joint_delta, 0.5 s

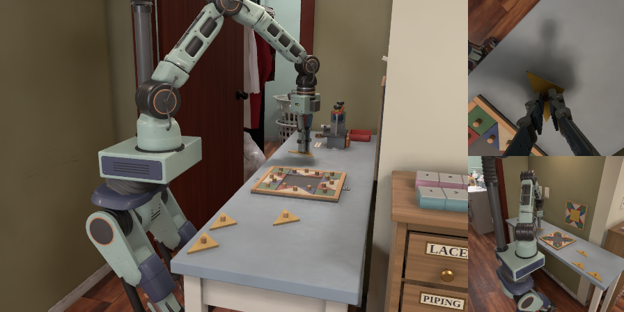R joints -51 34 -11 96 8 51 65, 410 357 64, 0 0 -100, 46 89 0, 12. Torso joints 337. Base. Camera 668 -1214 461, -30 92 -27, 95 31 0

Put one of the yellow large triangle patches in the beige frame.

R573468541533465500282488
